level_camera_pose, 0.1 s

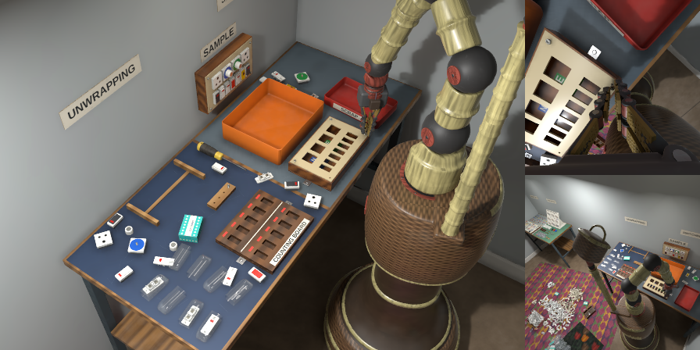R 360 1395 1452, 0 100 0, 100 0 8, 8. Base. Camera 1474, 0 75 66, 100 0 0
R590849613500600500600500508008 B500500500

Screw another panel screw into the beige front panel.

R590850613500600500600500508000
